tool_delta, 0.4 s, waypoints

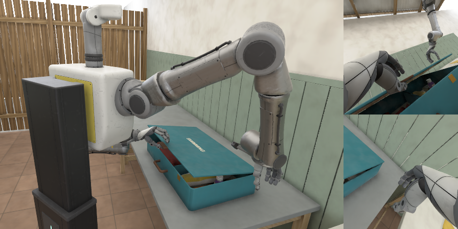R 379 498 744, 4 100 3, 84 -5 54, 58, tips 13 14 134, 25 88 135, 7 88 135, -11 88 131. L -16 497 1056, 83 51 -22, -51 86 4, 26, tips 15 -29 134, 25 -72 135, 7 -72 135, -11 -72 132. Base. Camera 685, 1 30 95, 100 -5 0

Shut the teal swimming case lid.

R500500500t500500500m500499500r500500500 L501522509505498504496t501496499i500500500m500500500r500500500 B500500500
